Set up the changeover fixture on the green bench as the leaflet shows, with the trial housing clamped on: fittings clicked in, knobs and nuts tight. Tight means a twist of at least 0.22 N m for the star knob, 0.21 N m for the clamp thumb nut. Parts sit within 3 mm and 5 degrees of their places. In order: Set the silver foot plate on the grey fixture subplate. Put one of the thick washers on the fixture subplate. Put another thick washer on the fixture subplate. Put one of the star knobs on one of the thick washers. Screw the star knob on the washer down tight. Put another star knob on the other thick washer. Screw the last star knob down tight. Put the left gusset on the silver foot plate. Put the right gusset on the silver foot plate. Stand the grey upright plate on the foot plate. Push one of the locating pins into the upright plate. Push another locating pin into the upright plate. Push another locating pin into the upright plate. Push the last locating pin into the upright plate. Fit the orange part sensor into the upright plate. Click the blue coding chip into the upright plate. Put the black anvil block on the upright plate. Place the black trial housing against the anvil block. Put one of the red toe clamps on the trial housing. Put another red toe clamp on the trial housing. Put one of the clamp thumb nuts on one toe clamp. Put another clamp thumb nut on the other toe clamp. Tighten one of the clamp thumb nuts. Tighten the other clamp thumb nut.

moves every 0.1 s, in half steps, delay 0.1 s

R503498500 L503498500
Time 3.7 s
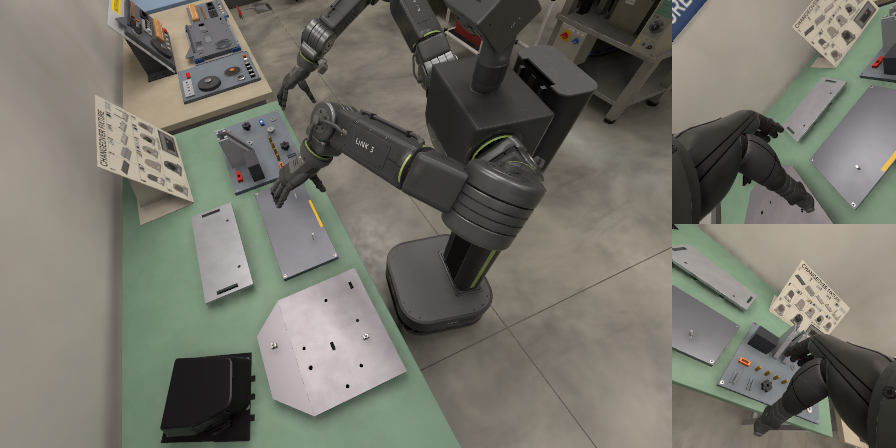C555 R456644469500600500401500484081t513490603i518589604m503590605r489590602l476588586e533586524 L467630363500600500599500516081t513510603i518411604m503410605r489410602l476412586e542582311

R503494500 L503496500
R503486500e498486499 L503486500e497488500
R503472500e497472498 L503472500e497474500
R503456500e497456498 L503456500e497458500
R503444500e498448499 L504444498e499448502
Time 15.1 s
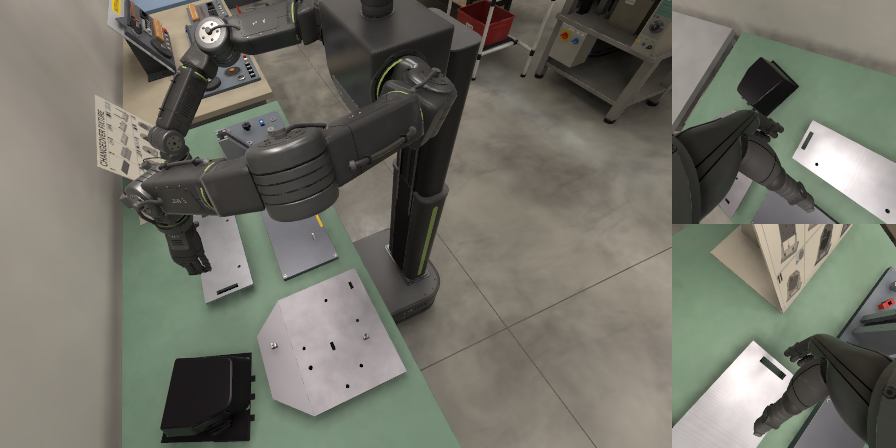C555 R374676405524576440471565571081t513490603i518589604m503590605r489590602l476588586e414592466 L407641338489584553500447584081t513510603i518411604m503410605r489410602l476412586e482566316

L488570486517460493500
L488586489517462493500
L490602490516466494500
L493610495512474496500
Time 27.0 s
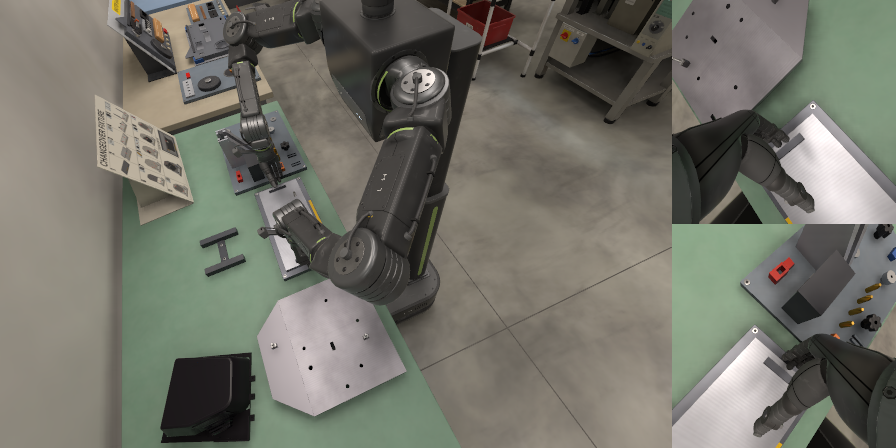C555 R429686426525577441471564571073t513489603i518582606m504567606r490585603l476588586e422602500 L456687360477577559470436571065t513511603i517432609m504433606r490411602l476412586e504603302

R489422509504486508500m500523500 L519430462506498509500i500479496m500481501
R484436508511476513500m500522499 L533442440508498516500m499481500
R480450508514468518500 L546460418511496523500i500488497m500487498
R480460508515464520500m500505499e490468486 L556474400513496526500
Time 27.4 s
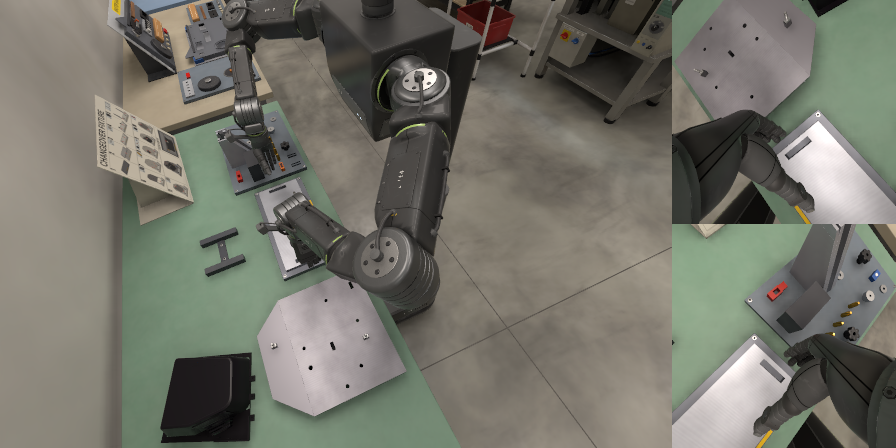C555 R426674428525579444464561570081t513489603i518588605m504584606r489590602l476588586e423595504 L458675354472574561473433569081t513511603i517416606m504418607r489410602l476412586e515598297

R478464507515462520500e490468483 L562482389515494530500m500496499
R477466508514460522500e490460483 L564484386515494530500
R477468508517460522500e487456481 L564486386515494530500
R476466510517460522500 L562486389514494532500
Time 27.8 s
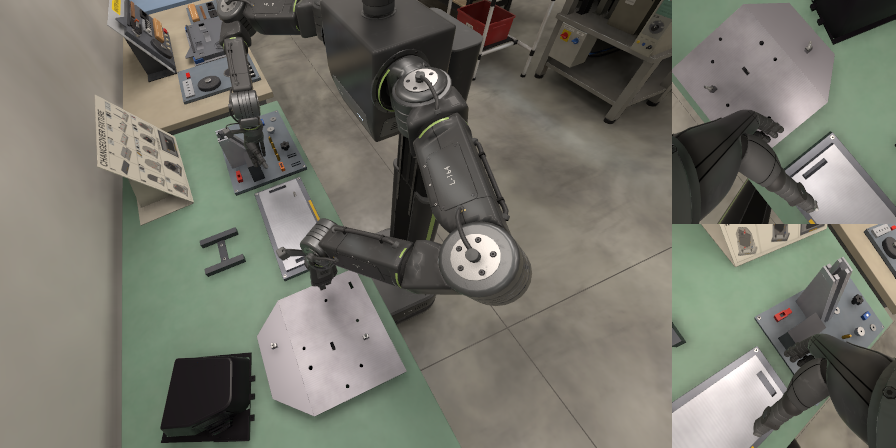C555 R423668429526586457442550565081t513489603i518589604m504589605r489590602l476588586e421590502 L467671337459563566482424562081t513511603i517411604m504410605r489410602l476412586e543593296

R474466509517462522500e494462488 L551488404512494528500
R477468508515462520500e495460489 L542490424508496523500
R477468508514462522500e497454480 L526492453505498513500
R477468508515460523500e497452483
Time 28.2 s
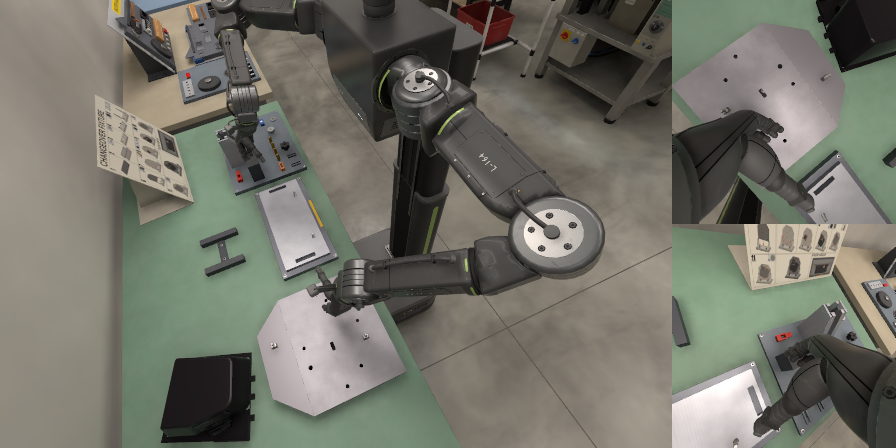C555 R419662431523593471424536553081t513489603i518589604m504589605r489590602l476588586e420583500 L476669320448551569493417556081t513511603i517411604m503410605r489410602l476412586e562588301

R476468510515462523500e500458493
R477468508517462522500e501468496
R479468509515462520500e504472501
R479468509515462520500
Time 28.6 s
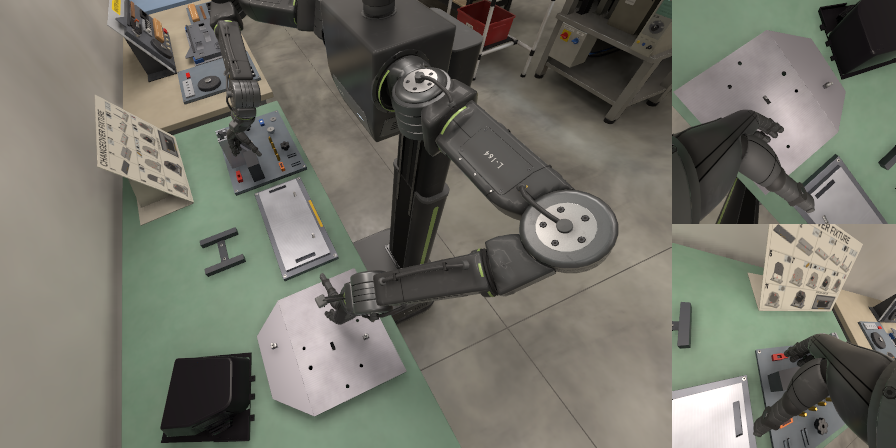C555 R414657432516597483410521537081t513489603i518589604m504589605r489590602l476588586e420576498 L477669317446548569496416555081t513511603i517411604m503410605r489410602l476412586e564588303

R479468509515462520500
R480468511515462520500 L502498501
R483474510513466519500
R487478508511474515500
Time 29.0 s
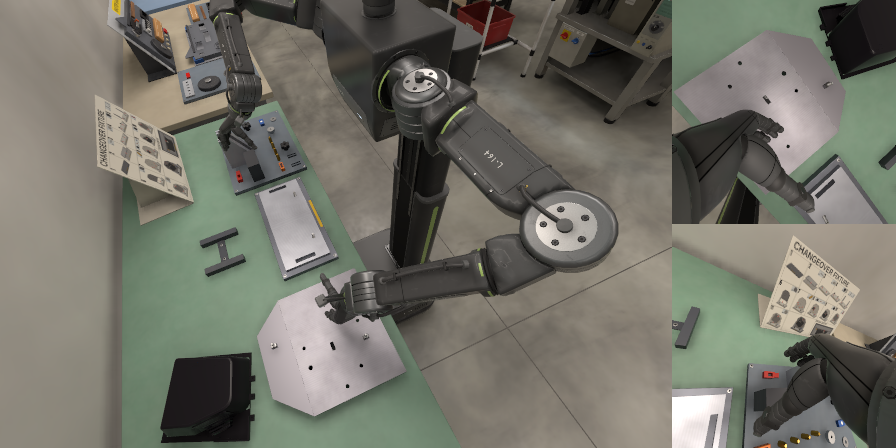C555 R410652434507600495402508517081t513489603i518589604m504589605r489590602l476588586e421572499 L477668317446548569496417555081t513511603i517411604m503410605r489410602l476412586e564588303

R493488507507484510500
hold
hold
R500498503
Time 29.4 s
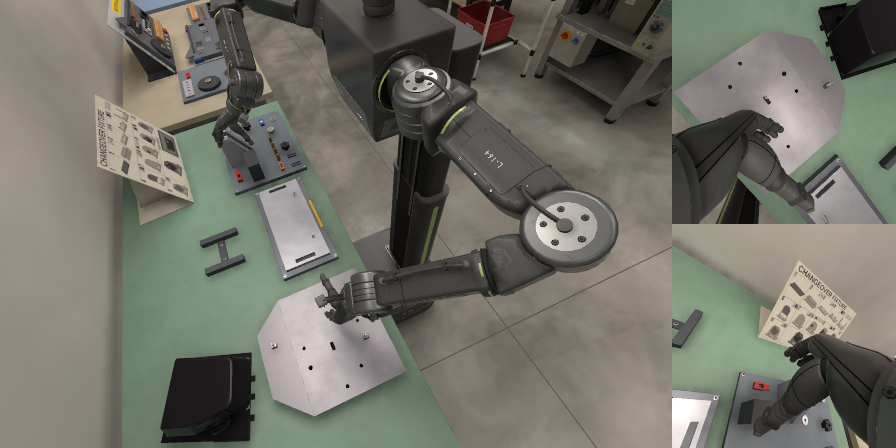C555 R408650435500600500400500505081t513489603i518589604m504589605r489590602l476588586e422571500 L477668317446548569495417555081t513511603i517411604m503410605r489410602l476412586e564588302

hold
R502498501
hold
hold
L500500503
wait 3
B498499500
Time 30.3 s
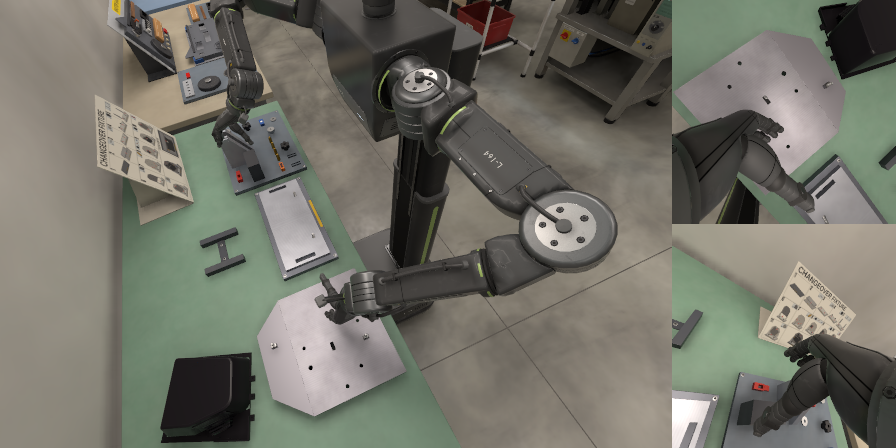C555 R408650435500600500400500505081t513489603i518589604m504589605r489590602l476588586e422571500 L477669317446548569495417555081t513511603i517411604m503410605r489410602l476412586e564588302

L500498503 B491493500
B479484500
B467475499
B459470499
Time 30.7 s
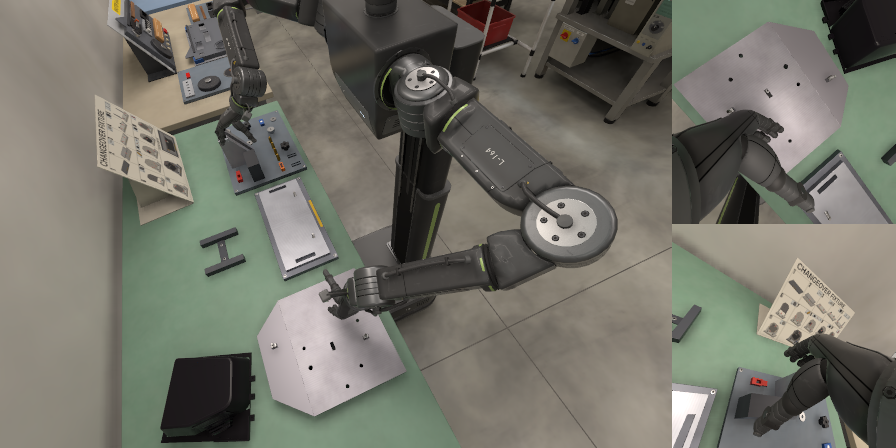C555 R411650439500600501400500505081t513489603i518589604m504589605r489590602l476588586e425571505 L480670322447548570495416554081t513511603i517411604m503410605r489410602l476412586e567588307

B457468499
B461470499
B470477500
B482487500
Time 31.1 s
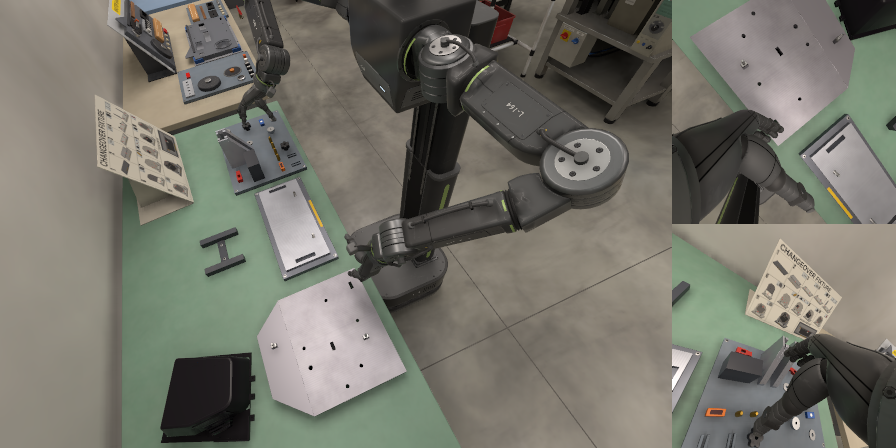C555 R424649462500600500400500505081t513489603i518589604m504589605r489590602l476588586e436571524 L493668344446549569496417555081t513511603i517411604m503410605r489410602l476412586e578588325

hold
hold
hold
hold
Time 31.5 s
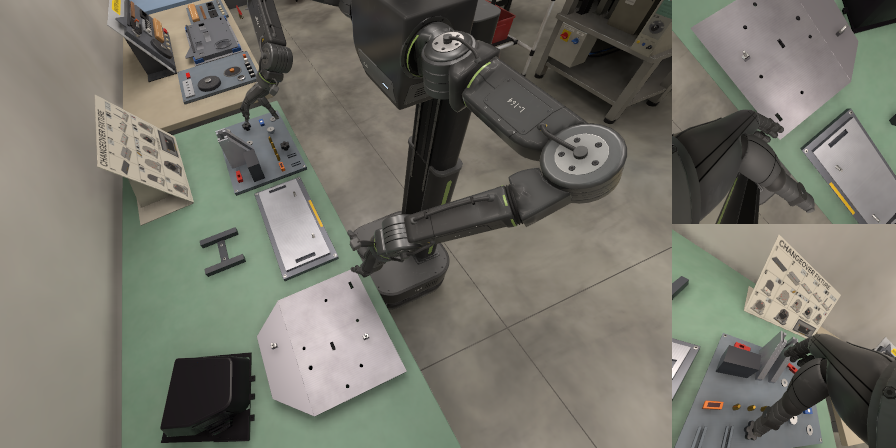C555 R424650462500600501400500505081t513489603i518589604m504589605r489590602l476588586e439571528 L493669345447548569496416555081t513511603i517411604m503410605r489410602l476412586e580588330

hold
hold
hold
hold
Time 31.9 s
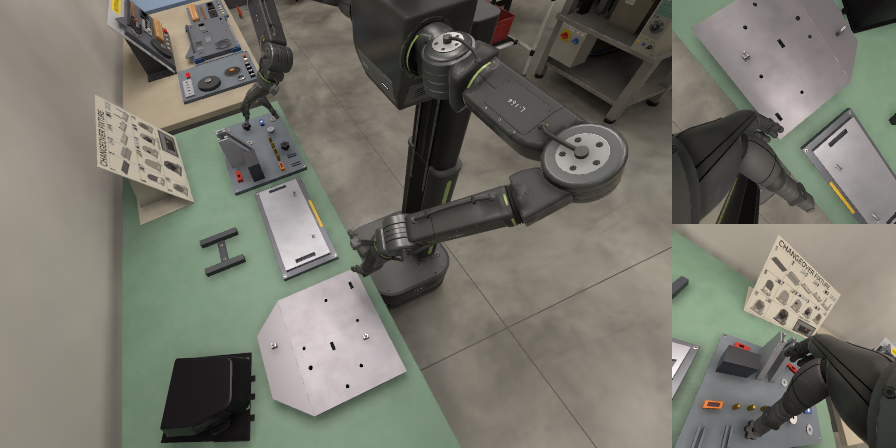C555 R425649463500600500400500505081t513489603i518589604m504589605r489590602l476588586e439571528 L494668346447548569496417555081t513511603i517411604m503410605r489410602l476412586e580588330

hold
hold
hold
hold
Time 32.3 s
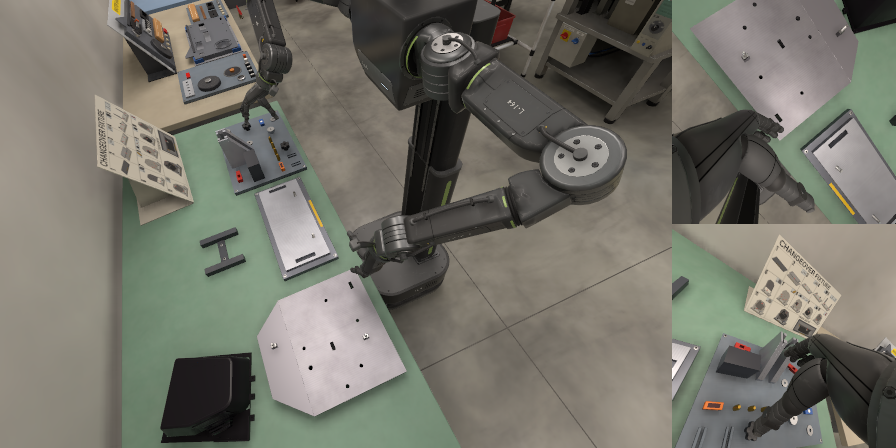C555 R425650463500600501400500505081t513489603i518589604m504589605r489590602l476588586e439571528 L493669345447548569496416555081t513511603i517411604m503410605r489410602l476412586e580588330

hold
hold
hold
hold
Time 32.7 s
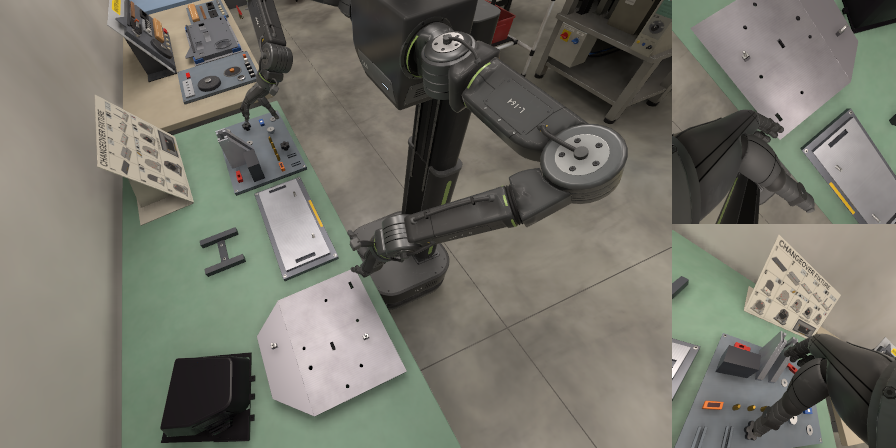C555 R425650463500600500400500505081t513489603i518589604m504589605r489590602l476588586e439571528 L494669345447548569496417555081t513511603i517411604m503410605r489410602l476412586e580588330

hold
hold
Ri499500500m499490500r500496500
Ri497500500m500468492r500476499l501487505
Ri496500499m501453473r501450481l504461502
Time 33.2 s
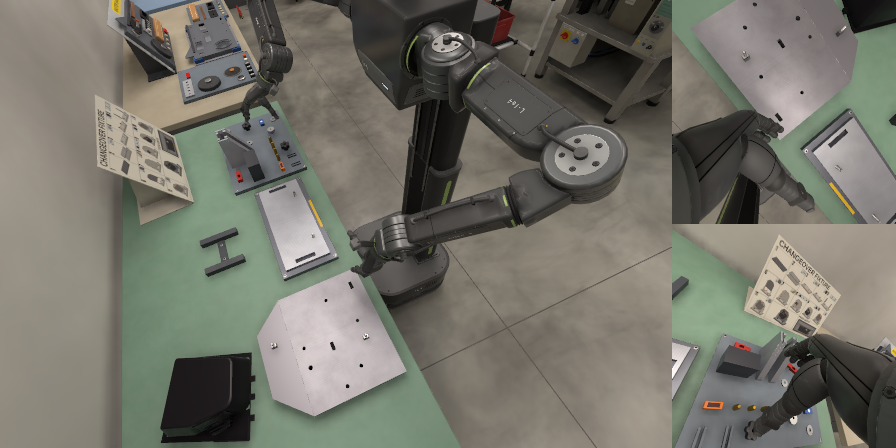C555 R425650463500600500400500505081t513489603i517589604m503583605r489587603l476588586e439571528 L494669345447548569496417555081t513511603i517411604m503410605r489410602l476412586e580588330

Rm502461461r502451459l506447481
Rm502480467r503471456l505460461
Rl502483465
Ri499503499m500499494r500500490l501499483
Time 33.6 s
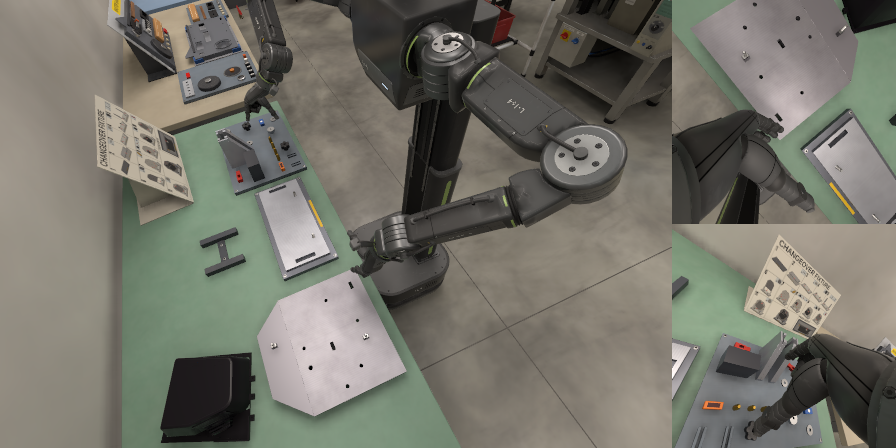C555 R425650463500600500400500506059t513489603i513585605m505537566r492533561l482531561e439571528 L494669345447548569496417555081t513511603i517411604m503410605r489410602l476412586e580588330

Rl500502495
R498502506500498500500t500504501i499495500l500501497
R493510517500490500500t500508501i500488494
R485520531500480500500t500511496i500488492
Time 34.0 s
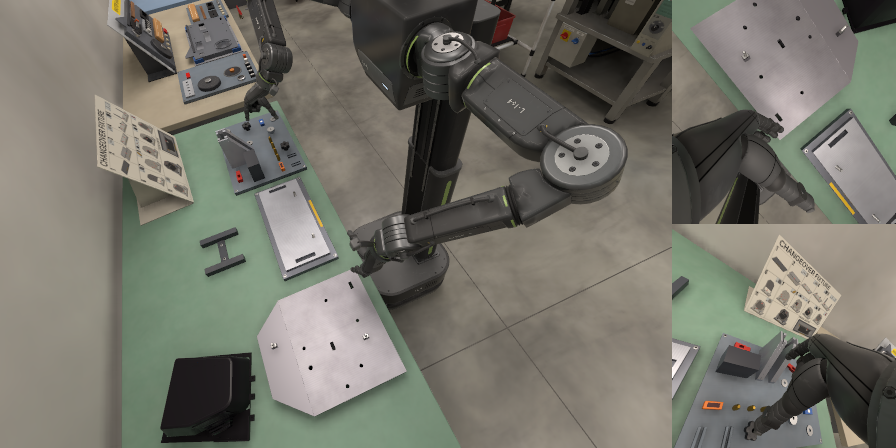C555 R424650463500600501400500505056t513492604i512583605m505537563r492534556l482533551e439571528 L494669345447548569496417555081t513511603i517411604m503410605r489410602l476412586e580588330

R477532550500468500500t500513490i501489487
R471542565500460500500t500512487i501490491e556554601
R465548573497456500500t500510490i500494495e573566615
R463550579497454500500e581570607
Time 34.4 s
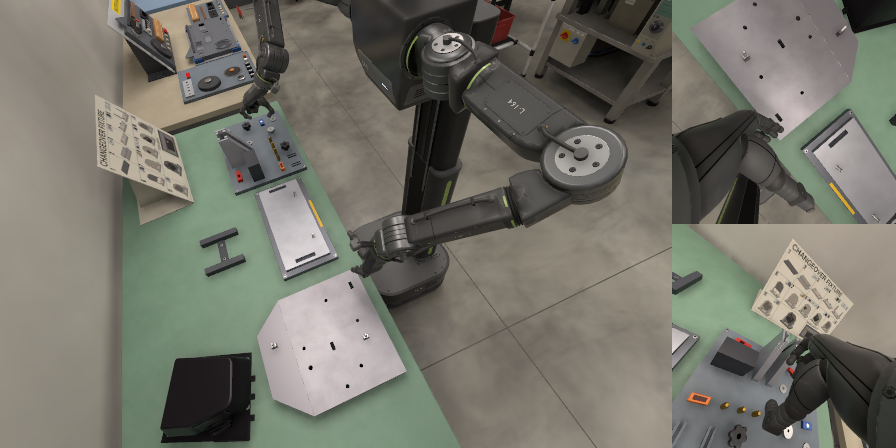C555 R420655470501600501401501487032t513508594i514567592m505537563r492534556l482533550e444575539 L494669345447548569496416555081t513511603i517411604m503410605r489410602l476412586e580588330

R460550580499452502500i500498500e578558590
R460550580499452502500t500503499i500499500e575546570
R460550577499452502500t500508498i501493498m500500498r500500498l501500499e565536554
R461550575499452502500t500502500i500498500m500500499r500500499l501500500e551528539
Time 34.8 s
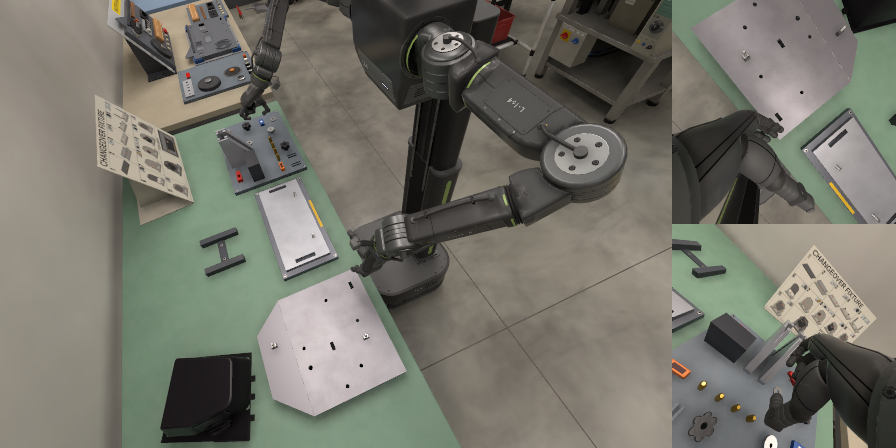C555 R414664483501600500408501460025t513513591i513565592m505537563r492534556l482533550e457585555 L494669345447548569496417555081t513511603i517411604m503410605r489410602l476412586e580588330

R463550577499452502500t501507499i501492498m500500498r500500498l501500499e539524525
R463548577499452502500t500498501i499503501m500500501r500500501l500500501e523514516
R461548575499454502500e511512505
R453546562500456503500i499505501e488516489
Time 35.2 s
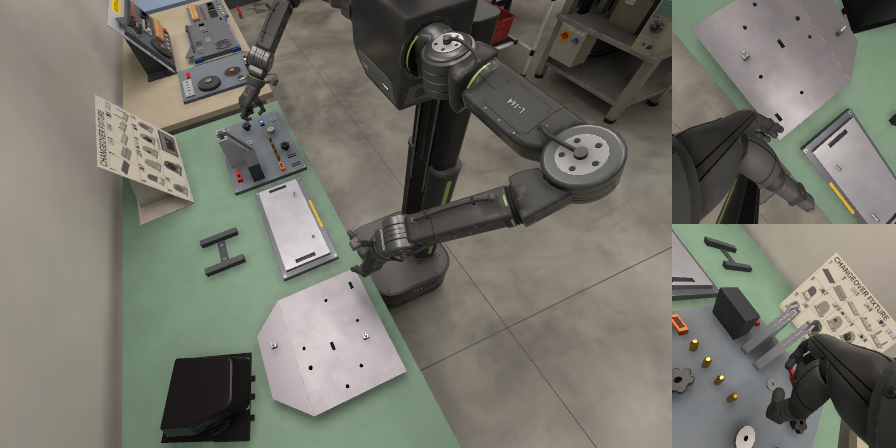C555 R407673495501600500423501436019t513518590i514561591m505537562r492533555l482533550e464589560 L493668345447548569496417555081t513511603i517411604m503410605r489410602l476412586e580588330

R439544523499464504500t500498500
R430546485499472504500
R436558459
R454568455l500500499
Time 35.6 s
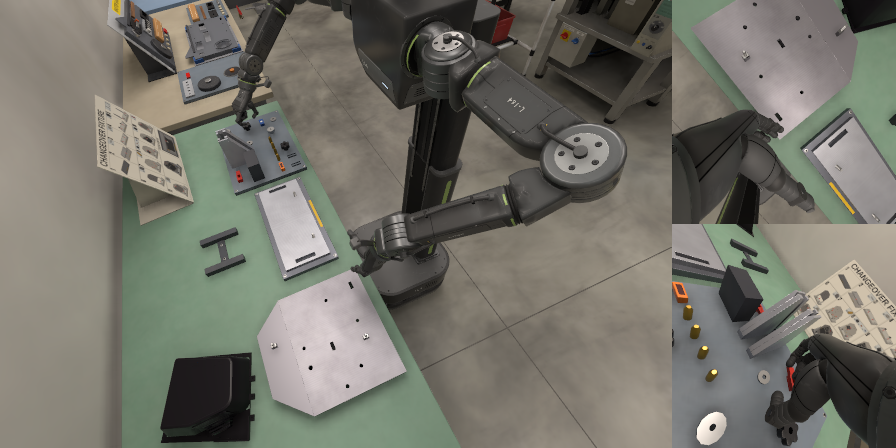C555 R397681499500600500437500422023t513515591i513564591m505537562r492534556l482533551e459592556 L493668345447549569496417555081t513511603i517411604m503410605r489410602l476412586e580588330

R476568468
R492558484
R501536496
R504518501500500500500
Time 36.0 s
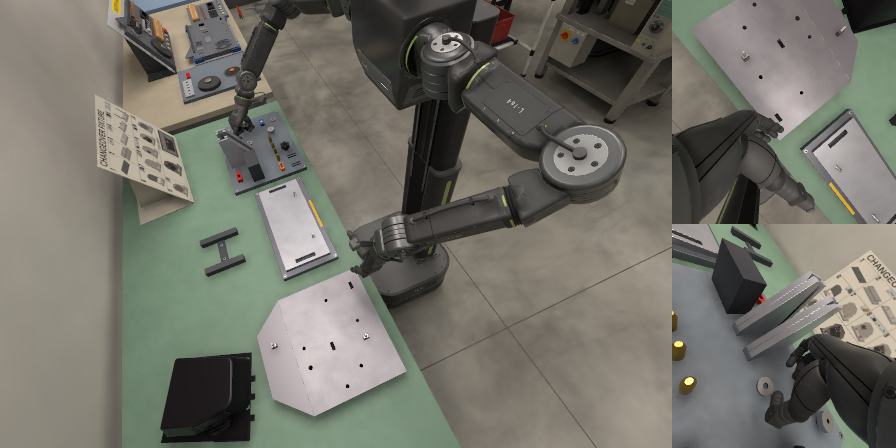C555 R392691494500600500438500421023t513515590i513564591m505537562r492534556l482533550e451599547 L493669345447549569496417555081t513511603i517411604m503410605r489410602l476412586e580588330

hold
hold
hold
hold
hold
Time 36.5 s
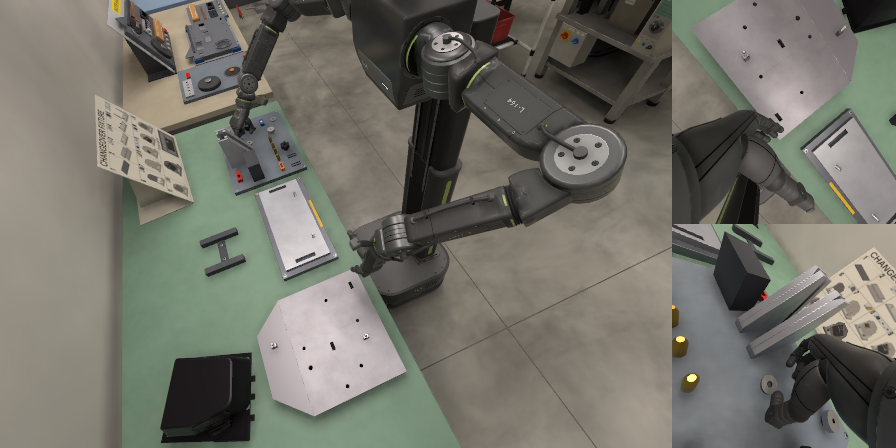C555 R393693494500600500438500421023t513515590i513564591m505537562r492534556l482533550e451601547 L493669345447548569496417555081t513511603i517411604m503410605r489410602l476412586e580588330

R502510501
R500522500
R499532502
R499536502t500502500i500497500
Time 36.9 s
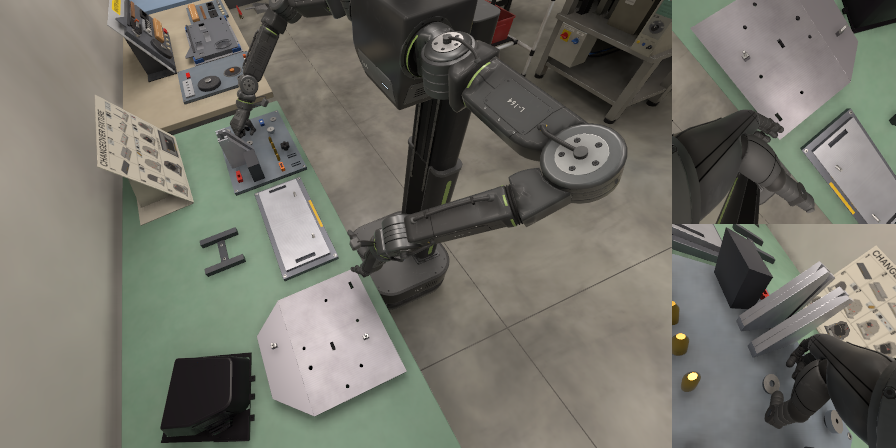C555 R392695494500600500438500421023t513515590i513564591m505537562r492534556l482533550e450602546 L494669345447548569496417555081t513511603i517411604m503410605r489410602l476412586e580588330

R502534501t501504500i501495500
R503528502
R503518502i501495500
Rt500502500i500495500
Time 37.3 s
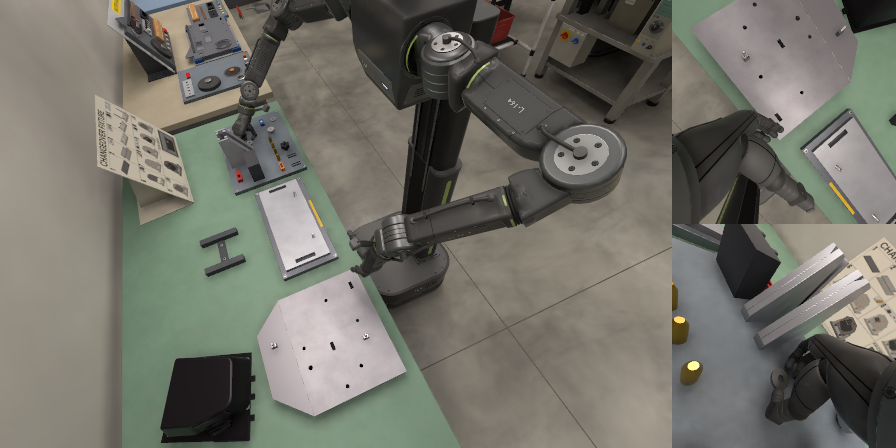C555 R392701494500600500438500421018t514518591i514560591m505537562r492534556l482533550e450607544 L493669345447548569496417555081t513511603i517411604m503410605r489410602l476412586e580588330

Rt500502500
Rt500503500i500496501
Rt500504500i500496501
Rt500499500i500500501
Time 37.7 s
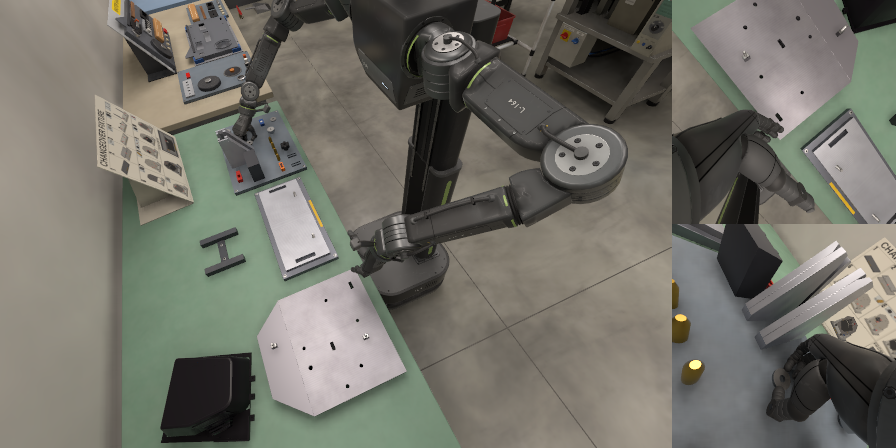C555 R392701494500600500438500421013t514520590i515555591m505537562r492534556l482533550e451607544 L494669345447548569496417555081t513511603i517411604m503410605r489410602l476412586e580588330

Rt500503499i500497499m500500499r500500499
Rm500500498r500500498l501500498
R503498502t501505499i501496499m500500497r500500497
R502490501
